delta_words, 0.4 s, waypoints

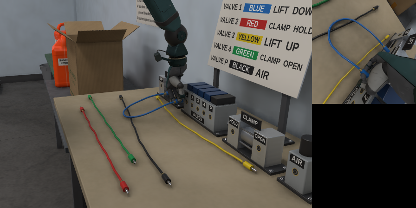R 87 359 1068, 30 80 -52, -25 59 77, 1, tips 18 36 106, 19 58 106, 6 45 63. Base. Camera 406, 0 32 95, 100 -1 0

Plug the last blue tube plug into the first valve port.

R left 4 up 1 near 1 tipaway 0 close 1t501507497i502492496m500500499 B500500500
